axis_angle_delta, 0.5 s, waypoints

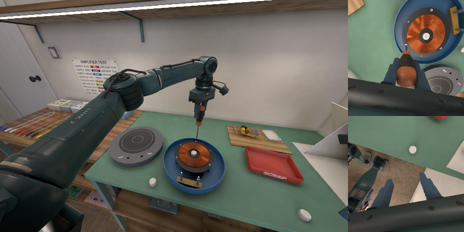R 367 -310 175, 0 -1 -100, 64 -77 0, 56. L 587 85 218, 0 1 -100, -84 54 1, 29. Base. Camera 114 32 486, 80 30 -51, 35 -94 0

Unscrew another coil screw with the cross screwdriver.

right position: 0.0 0.0 0.0
left position: 0.1 -0.2 -0.5; rotation: 0.00 0.01 -1.00 55.8; gripper: 0.0
base: 0.0 0.0 0.0
